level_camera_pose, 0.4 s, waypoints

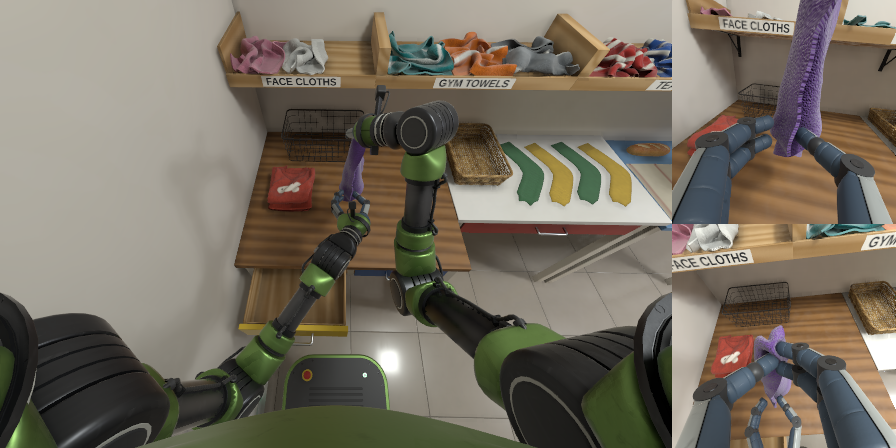R 82 414 527, 2 66 75, 100 0 -2, 0, tips 0 -15 142, 12 0 146, -12 -3 144. L 37 602 485, -10 16 98, 100 1 10, 23, tips 0 21 146, 12 -20 147, -12 -20 147. Base. Head 0 57. Camera 1639, 0 84 54, 100 0 0
R520603382502566575600500498000t500500500i500500500m500500500 L509651371490516598600501510023t500500500i500500500m500500500 B500500500 E500500

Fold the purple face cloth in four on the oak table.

Rt500521489i500478487m500483489 L509651371490516598600501510007t500491500i500508500m500508500 B501500500
